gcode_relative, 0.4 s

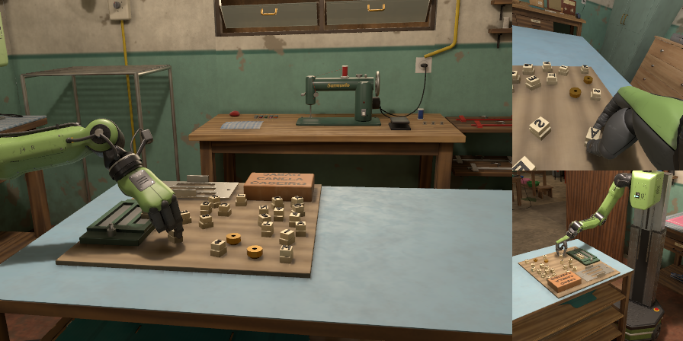R 525 -370 35, 27 16 -95, 53 -85 0, 7, tips 15 29 125, 16 60 126, 6 43 68, -10 41 61. Base. Camera 576 -1283 407, 12 95 -27, 99 -13 -3

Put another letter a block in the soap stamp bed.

G91 G1 X0.3 Y0.4 Z-0.3 A0.1 B0.0 C0.2 S0.0
M100 (thumb) -0.5 -2.1 0.3
